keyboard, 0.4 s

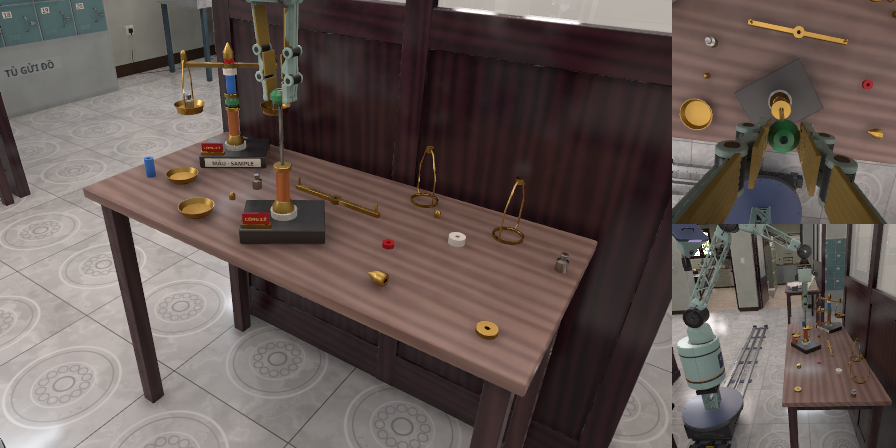R -103 292 1022, 3 100 -3, 83 -4 -56, 34. Base. Camera 1365, 1 50 86, 100 -2 0

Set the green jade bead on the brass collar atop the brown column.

> d1 f10 i1 j1 x3
